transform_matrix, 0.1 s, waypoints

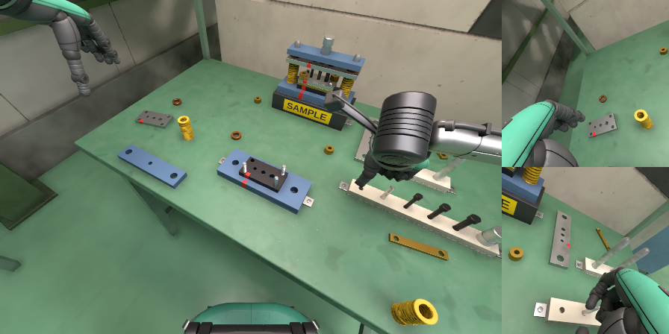R 389 -244 107, 0 0 -100, 59 -80 0, 12, tips 17 28 107, 18 66 108, 7 44 74, -10 40 66, -21 39 60. L 518 283 261, -1 0 -100, -100 0 1, 96, tips 15 12 123, 21 -106 124, 4 -106 125, -13 -107 122, -28 -104 102. Base. Head 0 44. Camera 139 0 459, 62 0 -79, 0 -100 0
right matrix: 0.805 0.594 -0.001 0.389 0.593 -0.805 -0.002 -0.244 -0.002 0.001 -1.000 0.107; gripper: 0.012; thumb: 0.017 0.028 0.107; index: 0.018 0.066 0.108; middle: 0.007 0.044 0.074; ring: -0.010 0.040 0.066; little: -0.021 0.039 0.060
left matrix: -0.001 -1.000 -0.009 0.518 -1.000 0.001 -0.004 0.283 0.004 0.009 -1.000 0.261; gripper: 0.096; thumb: 0.015 0.012 0.123; index: 0.021 -0.106 0.124; middle: 0.004 -0.106 0.125; ring: -0.013 -0.107 0.122; little: -0.028 -0.104 0.102
base: 0.000 0.000 0.000
head: 0.001 0.771

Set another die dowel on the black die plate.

right matrix: 0.931 0.364 -0.027 0.386 0.364 -0.931 -0.016 -0.296 -0.031 0.005 -1.000 0.102; index: 0.017 0.066 0.109; middle: 0.006 0.044 0.072; little: -0.021 0.039 0.059
left matrix: 0.000 -1.000 0.000 0.519 -1.000 0.000 0.000 0.282 0.000 0.000 -1.000 0.262
base: 0.000 0.001 -0.001
head: -0.003 0.771
